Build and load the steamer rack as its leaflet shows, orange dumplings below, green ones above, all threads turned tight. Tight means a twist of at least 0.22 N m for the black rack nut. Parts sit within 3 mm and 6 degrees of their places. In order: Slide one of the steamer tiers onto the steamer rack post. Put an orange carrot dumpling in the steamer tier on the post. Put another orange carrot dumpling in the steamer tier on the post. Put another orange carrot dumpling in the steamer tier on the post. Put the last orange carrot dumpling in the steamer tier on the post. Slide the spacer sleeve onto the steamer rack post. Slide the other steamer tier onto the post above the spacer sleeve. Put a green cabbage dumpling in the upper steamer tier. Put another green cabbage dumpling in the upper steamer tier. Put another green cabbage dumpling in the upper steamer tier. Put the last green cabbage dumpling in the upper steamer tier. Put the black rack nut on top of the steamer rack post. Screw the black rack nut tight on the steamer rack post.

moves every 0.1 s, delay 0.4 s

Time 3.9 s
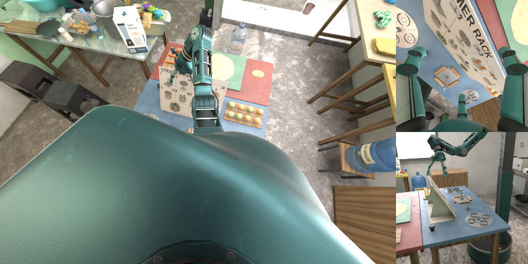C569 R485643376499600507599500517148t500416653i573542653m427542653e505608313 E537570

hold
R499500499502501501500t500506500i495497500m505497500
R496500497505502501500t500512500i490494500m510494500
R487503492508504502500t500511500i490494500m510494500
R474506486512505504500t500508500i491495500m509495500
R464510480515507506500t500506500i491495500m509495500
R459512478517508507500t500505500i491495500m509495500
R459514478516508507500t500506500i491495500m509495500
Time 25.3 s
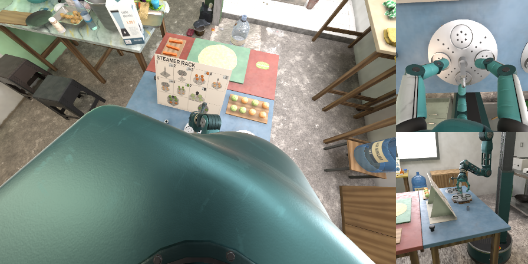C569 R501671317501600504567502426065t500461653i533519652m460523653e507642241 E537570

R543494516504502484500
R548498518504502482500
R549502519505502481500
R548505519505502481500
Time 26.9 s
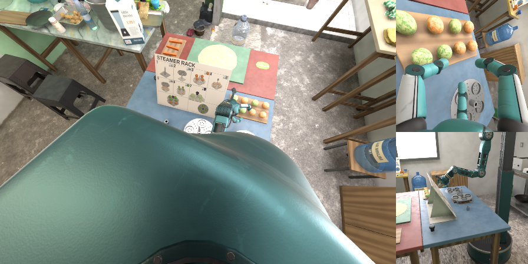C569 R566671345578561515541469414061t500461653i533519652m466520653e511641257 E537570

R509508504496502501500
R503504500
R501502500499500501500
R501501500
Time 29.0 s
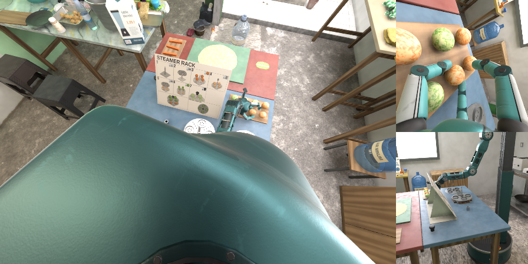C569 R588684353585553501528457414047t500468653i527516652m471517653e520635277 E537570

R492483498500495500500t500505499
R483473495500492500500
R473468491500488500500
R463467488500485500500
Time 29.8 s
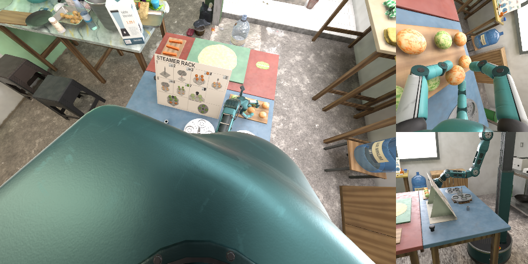C569 R580674351584553511538458418040t500470652i522513650m474515652e516638268 E537570

R448494486500484500500
R448499486500484500500
R447503486500484500500
R447506486500483500500
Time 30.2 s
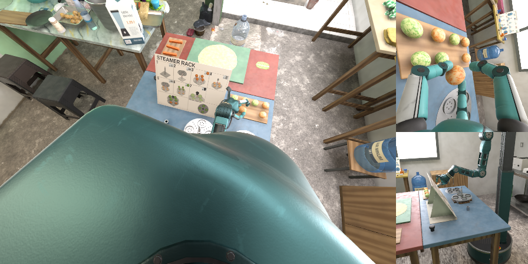C569 R561664346579553531556458429040t500470652i522513650m474515652e510641254 E537570

R448510487499483500500
R449514487499483500500
R451517487500484500500
R457520488500485500500
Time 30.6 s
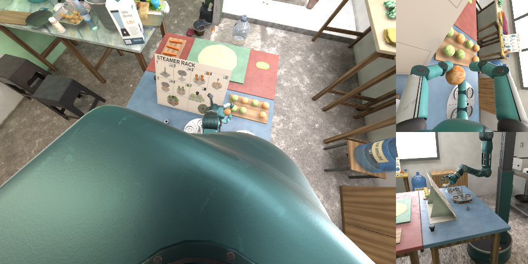C569 R542663342571553546569458441040t500471652i522513650m474515652e507642239 E537570

R466522491500487500500
R479518494500491500500t500505499i499499500m505497499
R489512497500495500500
R496508499500497501500
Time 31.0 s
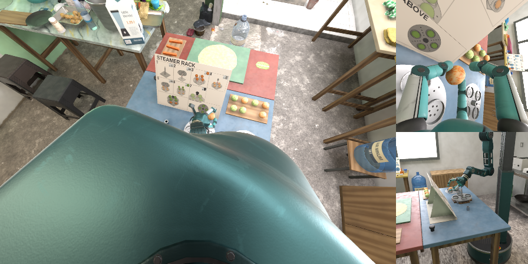C569 R517668336556553563582458462039t500471652i522513650m475515652e510640229 E537570

R498505500
R500502500
R500501500
hold
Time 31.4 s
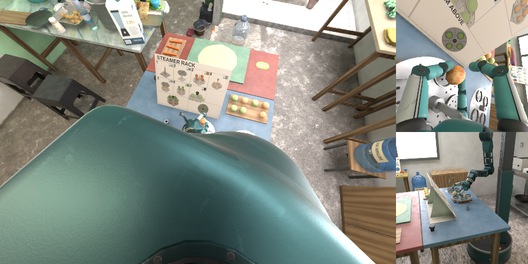C569 R507675333548553570586457473038t500471652i521512650m474515652e514639225 E537570

hold
hold
R500503500
R500507499t500503499m504498498
R500508499t500501500m501499500
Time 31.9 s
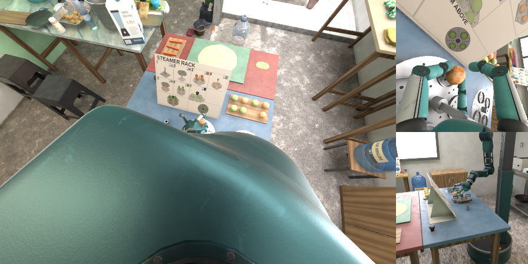C569 R506676333546553571587458475038t500472652i521512650m475515652e513639224 E537570

R500507500t500499500m499500500
Rt500499500i501501500m499501500
R500501500501500500500t500498500i502501500m498501500
Rt500498500i503502500m498501500
Rt500495500i506504501m495503500
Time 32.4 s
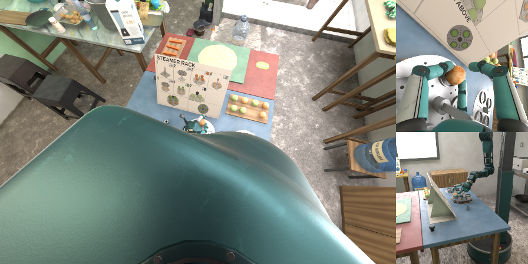C569 R506679333547553571587458475038t500471652i521512650m474515652e514639224 E537570

Rt500493500i509505502m494504500
Rt500494500i508505502
Ri506503501
hold
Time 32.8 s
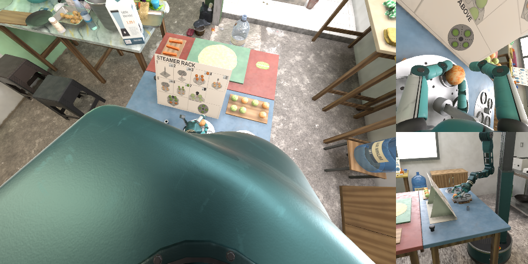C569 R506679333547553571587458474043t500469653i523513650m472516653e514639224 E537570

R500496500i502501500
R500490500
R504482501
R511477504
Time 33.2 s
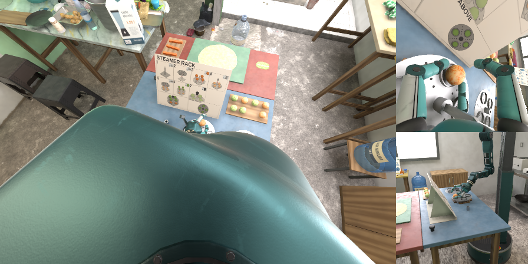C569 R506679333547553571587458474059t500462653i532518652m466519653e514639224 E537570

R523474507
R537475509
R547481509
R552489509
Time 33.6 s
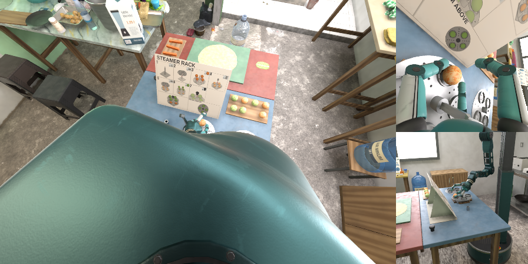C569 R507676333546553571587458474060t500462653i533519652m466520653e513639224 E537570

R554496509
R555503507
R555508505
R555510504
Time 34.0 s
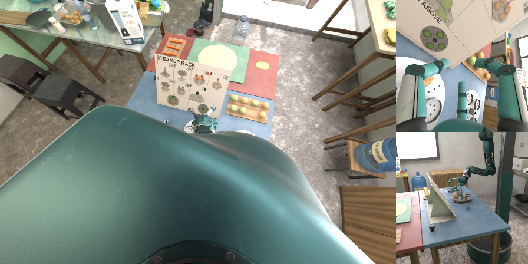C569 R521666336546553571587458475061t500462653i533519652m466520653e507640226 E537570

R555512504
R554513504
R554514503
R554514502
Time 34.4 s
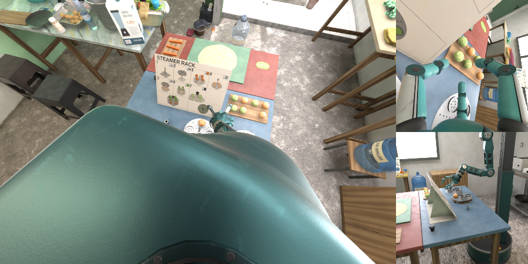C569 R541666339546553572587458475061t500462653i533519652m466520653e503641236 E537570

R554514502
R554513503
R550512504499500500500
R544511504
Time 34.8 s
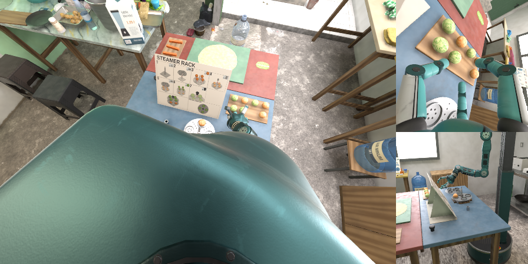C569 R566672341546552572587458474061t500462653i533519652m466520653e510642247 E537570

R534508504
R522505503
R511503502
R505502502
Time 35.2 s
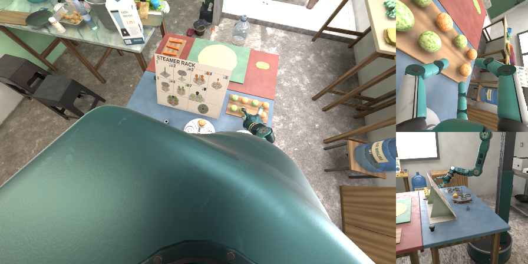C569 R588677342546553572587458475061t500462653i533519652m466520653e524639257 E537570

hold
R501500501
hold
hold
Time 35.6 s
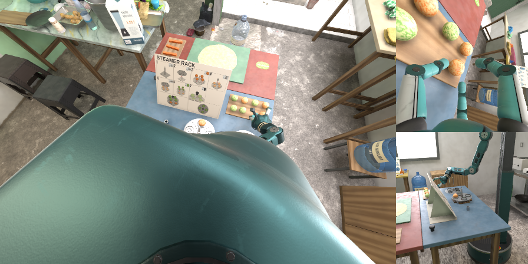C569 R598680343546553571587458475061t500462653i533519652m466520653e533636262 E537570

hold
R504504506
R507508512t500502500i498499500m503498500
R509509514t500504499i496498499m505497499
R508508511t500503500i498499500m502499500
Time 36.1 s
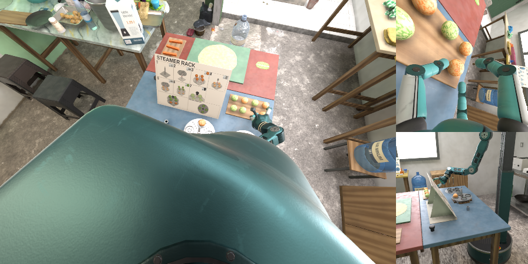C569 R599680344546553571587458475061t500462653i533519652m466520653e533636262 E537570

R504505507t500505500i496498500m505497500
R501502503t500504500
Rt500505500i496498500m505497500
R500499500500500499500t500501500i496498500m500500499
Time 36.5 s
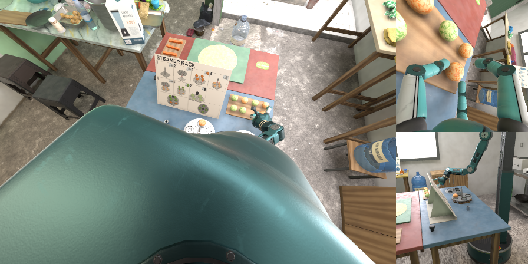C569 R602683348546553571587458475056t500463652i532518652m468518653e537634265 E537570

R500500500i496498501
Rt500503499i499499500m504498499
R499499499t500506498i496498498m508495498
R493494497
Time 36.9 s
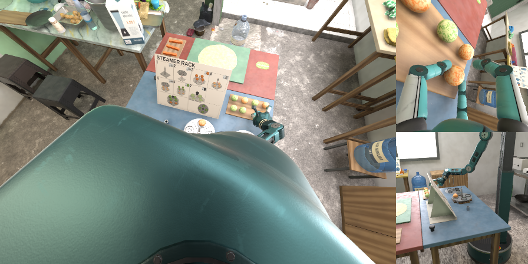C569 R603684350546553571587458475048t500468653i528516652m472516653e539633267 E537570

R484489495
R470485493
R458482491t500505499
R450481490
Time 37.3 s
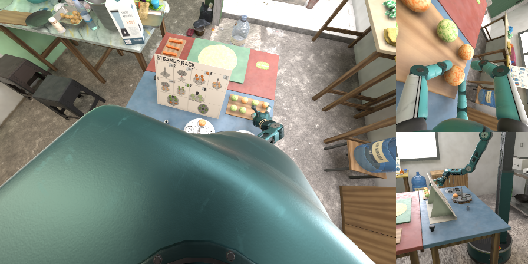C569 R603684350547553571587457475044t500469652i524514652m473516652e538633267 E537570

R447481490
R446482490
R446483490500500500500
R446484490
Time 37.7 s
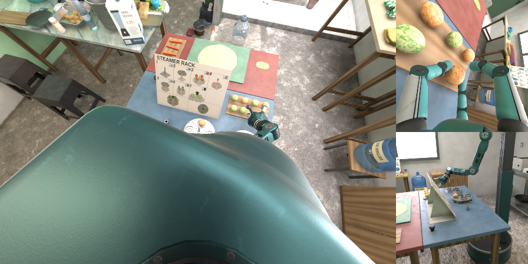C569 R592678347547553571587457475041t500470652i522513651m474515652e528638261 E537570

R446484490
R446484490
R446484490
R446484490
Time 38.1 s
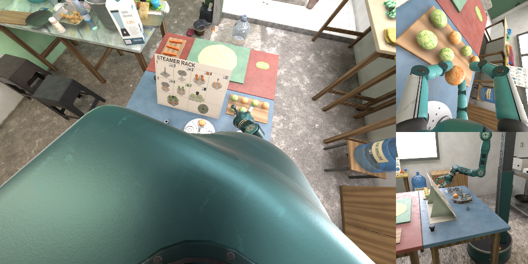C569 R572672343547553571587457475040t500470652i522513651m474515652e512642250 E537570

R446485490
R446485489
R446485489
R446486489
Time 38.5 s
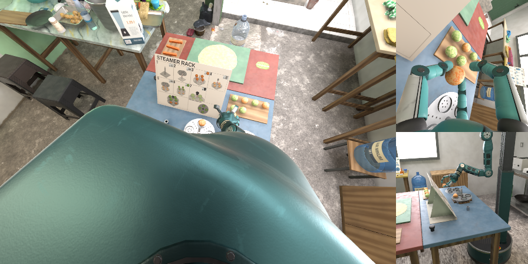C569 R547664338547553570587457475040t500471652i522513651m475515652e503641237 E537570

R446487488
R446490487
R446493486
R452501487
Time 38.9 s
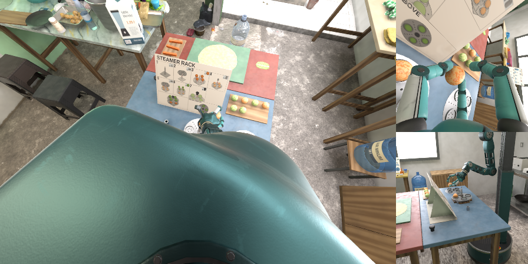C569 R524658334547553570586457475039t500471652i522513651m475515652e506640226 E537570

R461509489
R473523490
R483534492
R492541494
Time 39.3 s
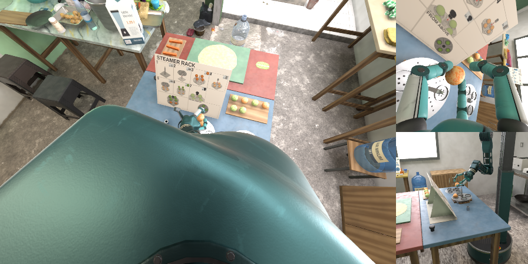C569 R501653328547553571587457475039t500471652i522513651m475514652e516640227 E537570

R497541497
R499531499
R499518499
R500509499t500505499i499499500m504497499
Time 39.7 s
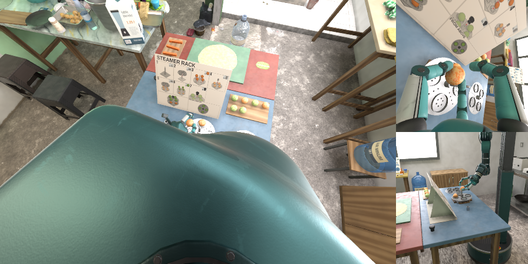C569 R489662324547553571587457474039t500471652i522513651m475514652e520640231 E537570

R500505500
R500502500500500501500
R500501500
hold
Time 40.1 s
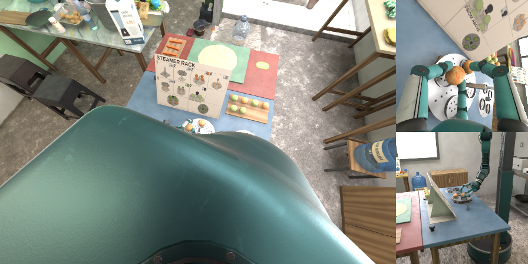C569 R488675323547553571587457475039t500471652i522513651m475514652e522639230 E537570

hold
hold
R500503500
R500506499t500502499m504497499
